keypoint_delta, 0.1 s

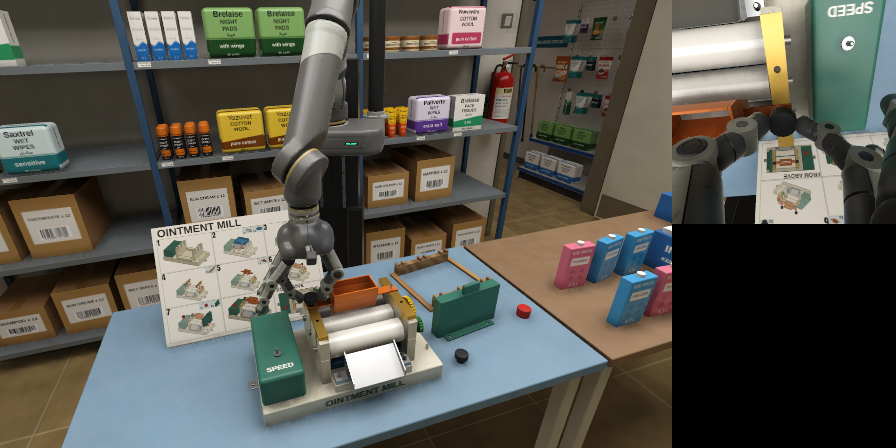R -71 470 651, 0 100 0, -99 0 -14, 25, tips 0 -27 176, 30 102 173, 0 21 178, -30 102 174. Base. Camera 664, -1 43 90, 100 3 0

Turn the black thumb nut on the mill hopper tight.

R500500498505501500496501499t500497500i500502499m500503500r500502499 B500500500
